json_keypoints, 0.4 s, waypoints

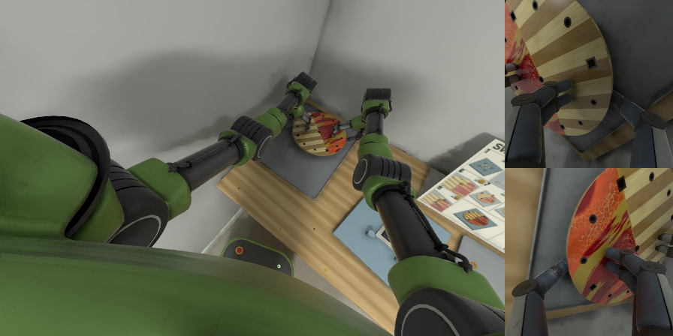R 739 -180 888, -4 42 -91, -8 90 42, 49, tips 0 -34 145, 12 32 146, -12 33 146. L 725 12 888, 4 -42 -90, -8 90 -43, 50, tips 0 35 145, 12 -33 146, -12 -33 146. Base. Camera 96 21 1615, 43 16 -89, 34 -94 0
{"right": {"points": [743.6, -230.9, 997.0, 741.9, -211.5, 873.7, 736.4, -149.0, 903.0], "thumb": [0.0, -34.0, 145.4], "index": [11.5, 32.2, 146.2], "middle": [-11.5, 32.5, 146.5]}, "left": {"points": [720.4, 63.3, 996.6, 722.0, 44.0, 873.1, 727.5, -19.2, 902.9], "thumb": [0.0, 34.7, 145.1], "index": [11.5, -32.6, 146.3], "middle": [-11.5, -32.6, 146.3]}, "base": [0.0, 0.0, 0.000]}

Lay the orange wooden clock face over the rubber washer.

{"right": {"points": [743.8, -230.3, 998.0, 741.4, -202.3, 878.7, 737.4, -157.2, 899.8], "thumb": [0.0, -21.5, 142.7], "index": [11.5, 23.5, 145.2], "middle": [-11.5, 23.4, 144.8]}, "left": {"points": [719.1, 62.3, 997.9, 722.0, 35.1, 878.4, 725.9, -10.5, 899.5], "thumb": [0.0, 17.6, 141.5], "index": [11.5, -19.5, 143.8], "middle": [-11.5, -19.5, 143.8]}, "base": [0.1, 0.1, 0.001]}
